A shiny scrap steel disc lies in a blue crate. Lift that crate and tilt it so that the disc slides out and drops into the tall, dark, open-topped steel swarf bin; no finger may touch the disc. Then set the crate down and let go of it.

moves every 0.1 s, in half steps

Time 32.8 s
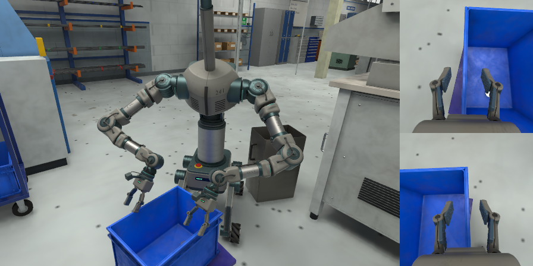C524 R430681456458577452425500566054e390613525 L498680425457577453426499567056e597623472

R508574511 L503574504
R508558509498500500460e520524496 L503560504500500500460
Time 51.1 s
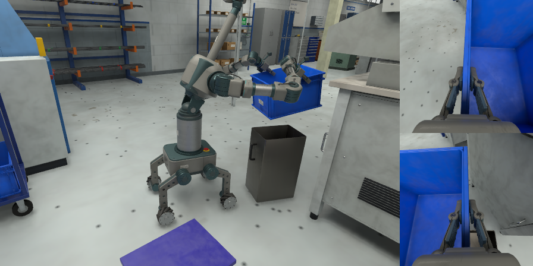C524 R676575642579555526527507404011e617571553 L637573706579555526527507404012e540579739

hold
L496494499504500501500
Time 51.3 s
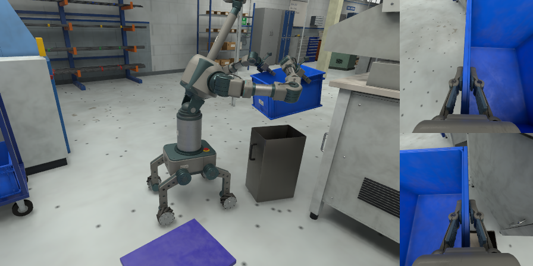C524 R676575642580554526527507404011e617571553 L637573706580554526527507404012e540579739

hold
hold
R494490498506498502500 B495501496
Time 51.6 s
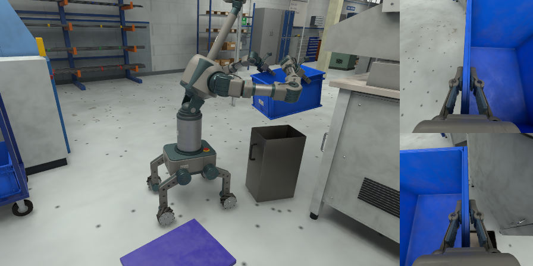C524 R676575642580554526527507404011e617571554 L637573706580554526527507404012e540579739

B485504488
B474508480
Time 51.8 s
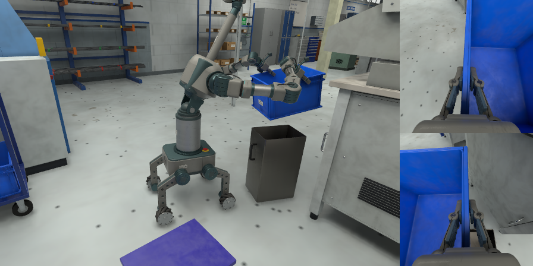C524 R674576639580555525526507404011e614571551 L637574704580555525525507404012e540579738

L491488497 B464511472
R492486499 B455513465
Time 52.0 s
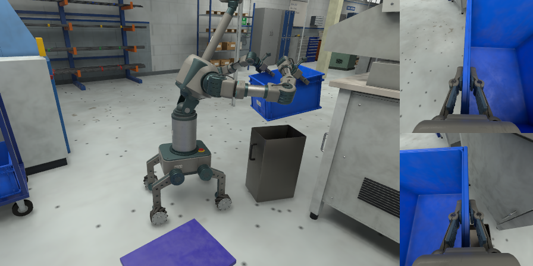C524 R667575630581554522522507403011e604571545 L632573697581554522521508403012e537579735

B448515460
B442517455
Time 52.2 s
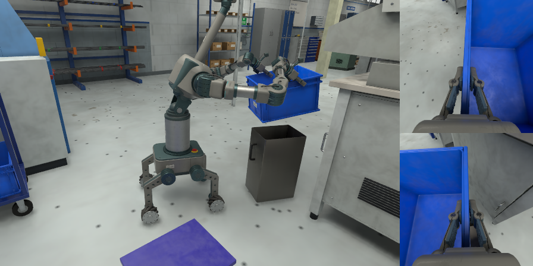C524 R660575622582555518518507402011e588571537 L628573689582554518517507402012e533579730

B438519451
B436520450
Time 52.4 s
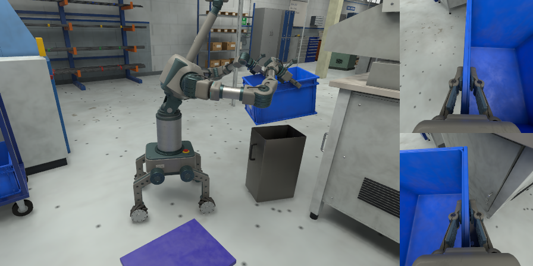C524 R644575604583554511509507401011e569571528 L618573674583554511508508401012e528579725

B437519450
B439519451
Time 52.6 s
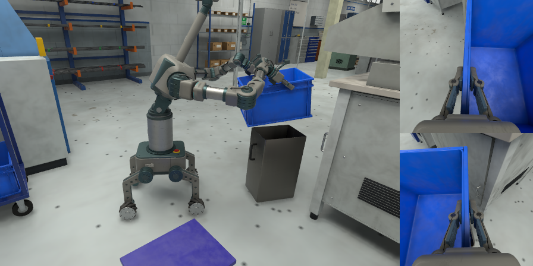C524 R628574591584554505501507400011e549571521 L608573663584554505501507400012e523579720

B442518454
B447516458
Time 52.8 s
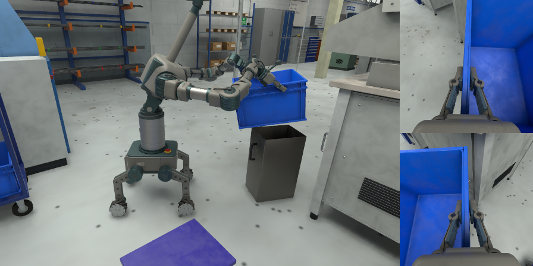C524 R614575580584555499494507400011e529571516 L598573653584554499494507400012e518579716

B454513464
B463510471
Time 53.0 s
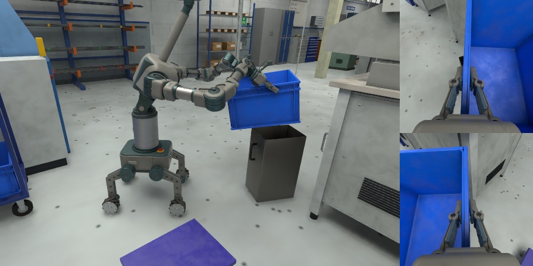C524 R601574572584554494488507401011e513571512 L590573646584554494488507401012e513579713

B473507479
B483505487
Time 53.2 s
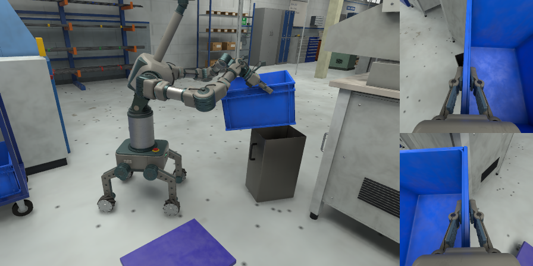C524 R593574567583554491485507401011e503571511 L585573641583554491485507401012e510579711

B493502494
B501501495
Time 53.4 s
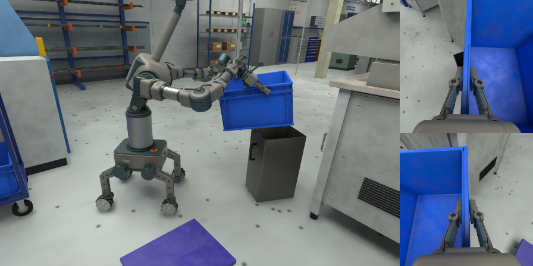C524 R591574566583554490484507402011e500571510 L583573640583554490484507402012e509579711

B506503491
B509505484
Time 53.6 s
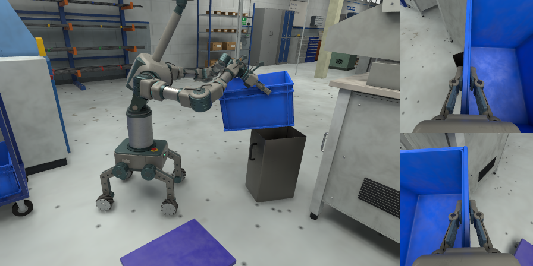C524 R592575564583555489483507402011e500571510 L585573638583554489482507402012e512579710

B511507477
B514509470
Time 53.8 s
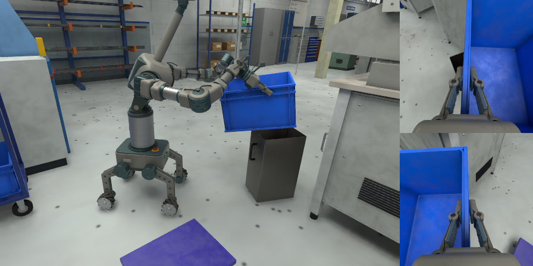C524 R592575559583555486479507402011e499571508 L588573633583554486479507403012e517579708

B517511463
B521512457
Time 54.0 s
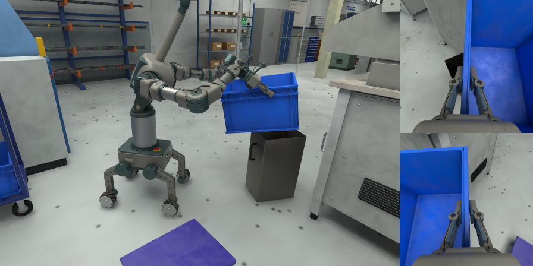C524 R593574550582554482474507404011e497571504 L592573625582554482474507404012e526579703

B523514452
B525515446
